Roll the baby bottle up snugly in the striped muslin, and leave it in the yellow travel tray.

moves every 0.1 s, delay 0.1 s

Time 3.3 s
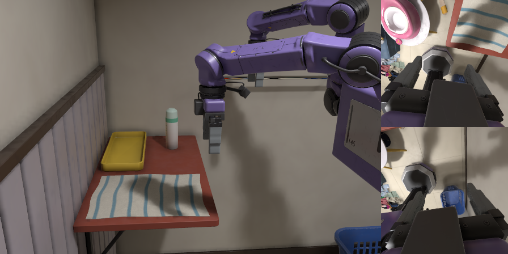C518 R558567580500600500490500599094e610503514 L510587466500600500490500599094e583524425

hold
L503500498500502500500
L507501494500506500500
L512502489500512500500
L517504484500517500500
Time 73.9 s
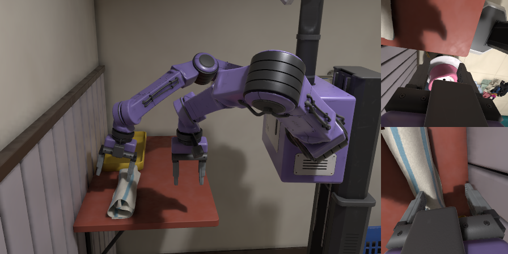C518 R435629503475597499403475494085e507549559 L495617471499600509600501505060e532531397

R528489502
R538497503
R543505504500501500500e510476516
R543510503
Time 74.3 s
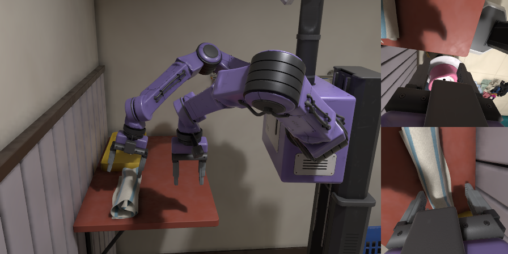C518 R447626504474597499404474495085e511539564 L495617471499600509600501505060e532531397

R537516502
R529521502
R518523501
R509522500
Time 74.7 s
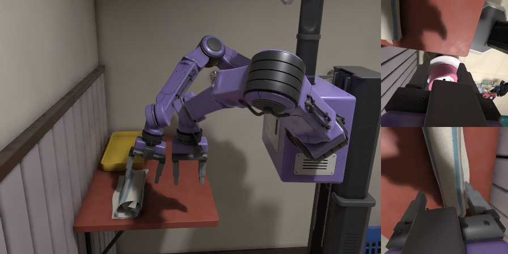C518 R459633505474597499404474495085e513536565 L495617471499600509600501505060e532530397

R495513500
R485504500
R479502499
R476500499
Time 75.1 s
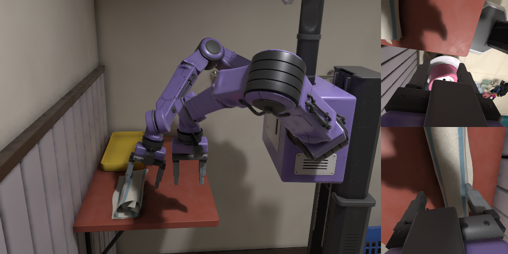C518 R455636505474597499404474495085e511539563 L495617471499600509600501505060e532530397

R475499499e493517499
R476499499
R476501499
R475502499
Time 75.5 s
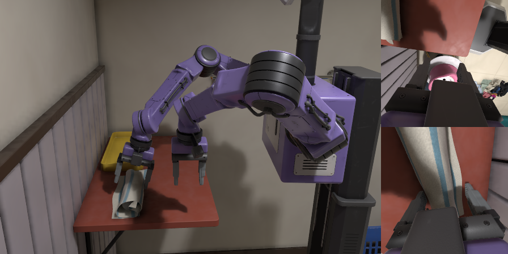C518 R446636505475597499403475495085e509545562 L495617471499600509600501505060e532531397

R471503498
R469504498
R476510499
R487517500
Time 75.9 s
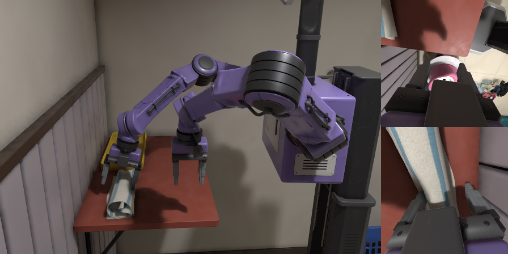C518 R436638504475597499403475495085e506553558 L495617471499600509600501505060e532531397

R495515500
hold
hold
R500501500500500501467
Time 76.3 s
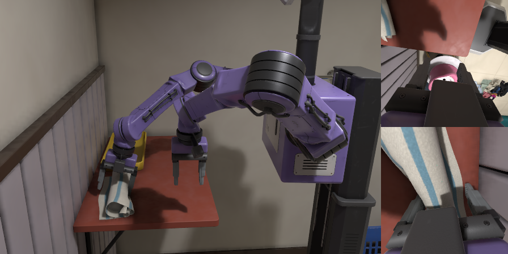C518 R435642504475597499403475495085e506556557 L495617471499600509600501505060e532531397

hold
hold
R500499500500500500493
hold
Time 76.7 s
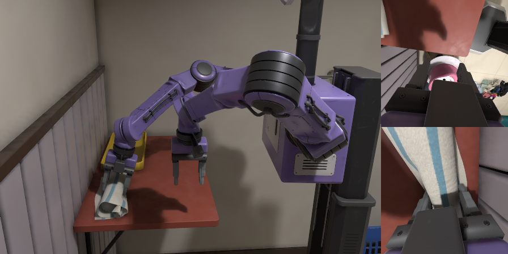C518 R435642504474597499403474495056e506556557 L495617471499600509600501505060e532531397

hold
R500500500
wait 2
R501487500
R502476500500500499500
R507471500500500496500
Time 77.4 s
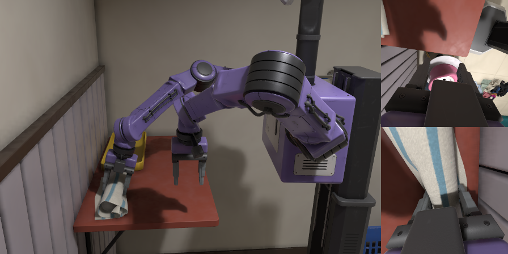C518 R435640504474597499403474495056e506554557 L495617471499600509600501505060e532531397

R514478501500500493500e501492508
R522493501500500488500
R527507502500500485500
R529517501501499482500
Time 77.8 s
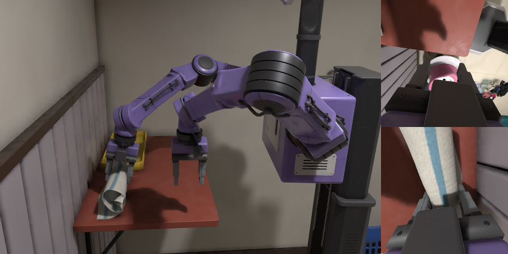C518 R440633504485599499401485495056e506553559 L495617471499600509600501505060e532531397

R527518501501499481500
R522517500501500482500
R517515501501500484500
R510510501500500490500
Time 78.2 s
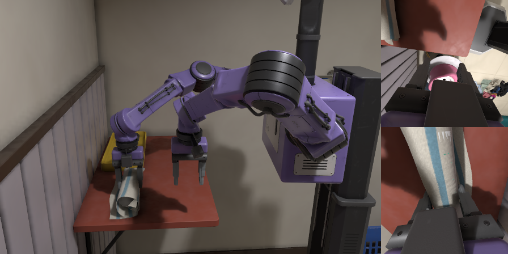C518 R449640505508600500400508495056e505560557 L495617471499600509600501505060e532531397

hold
hold
hold
R500500500500500500522 L492500502500500500462
